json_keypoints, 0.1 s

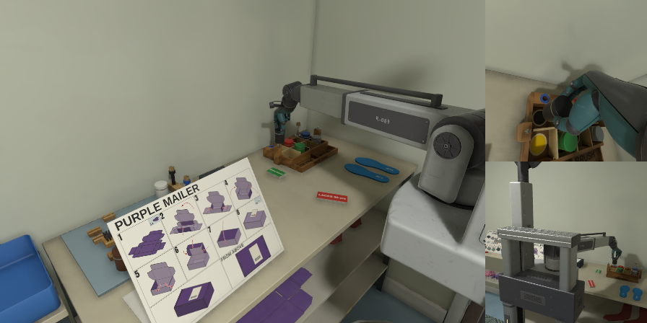R 805 -260 142, -3 1 -100, 86 -51 -2, 40, tips 15 18 122, 24 72 123, 6 72 123, -8 29 64, -17 31 56. Base. Camera -63 770 675, 65 -60 -46, -68 -73 -2
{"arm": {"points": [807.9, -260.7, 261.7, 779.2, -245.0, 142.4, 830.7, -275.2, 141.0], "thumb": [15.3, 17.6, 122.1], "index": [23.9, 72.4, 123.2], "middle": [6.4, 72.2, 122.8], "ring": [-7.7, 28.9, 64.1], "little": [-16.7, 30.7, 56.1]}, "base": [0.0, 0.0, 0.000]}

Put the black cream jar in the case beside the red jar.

{"arm": {"points": [807.1, -260.0, 258.2, 785.2, -248.1, 138.7, 823.9, -271.0, 137.8], "thumb": [16.1, 33.6, 118.8], "index": [22.6, 62.7, 121.3], "middle": [6.3, 65.0, 120.7], "ring": [-8.2, 28.3, 63.0], "little": [-16.2, 30.7, 56.8]}, "base": [0.0, -0.1, 0.000]}
